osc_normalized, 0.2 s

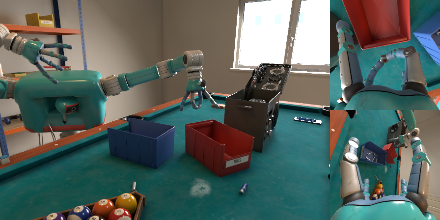R 448 116 375, -19 87 -45, 88 36 31, 126, tips 0 -73 123, 72 0 123, 0 72 123, -72 0 123. L 457 646 179, 18 8 -98, 75 -65 8, 12, tips 0 13 111, 87 0 116, 0 -13 111, -79 0 120. Camera 1338 349 433, -95 17 -27, 17 99 0

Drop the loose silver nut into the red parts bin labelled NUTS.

[0.000, 0.000, 0.000, 0.000, 0.000, 0.000, -1.00, 0.000, 0.000, 0.000, 0.000, 0.000, 0.000, 0.000, 0.000, 0.000, 0.000, 0.000, 0.000, 0.169, 0.050, 0.004, 0.066, -0.045, -0.206, 1.00, 0.000, 0.003, 0.006, 0.000, 0.000, 0.000, 0.000, 0.000, 0.000, 0.000, 0.000, 0.000]
